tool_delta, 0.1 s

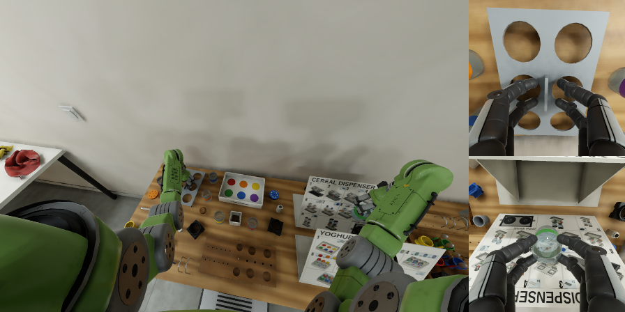R 535 625 238, 0 100 0, -99 0 11, 30, tips 19 -22 146, 18 24 147, -18 24 147, -18 -24 147. L -293 834 475, 0 100 0, -97 0 23, 29, tips 18 23 147, 18 -22 146, -18 -23 146, -18 22 146. Base. Camera 876, 0 77 64, 100 0 0

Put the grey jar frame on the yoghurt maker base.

R500500500500500500485t500510497i500482494m500482494r500519494 L500500500500500500494t500494499i500504500m500504500r500496500 B500500500
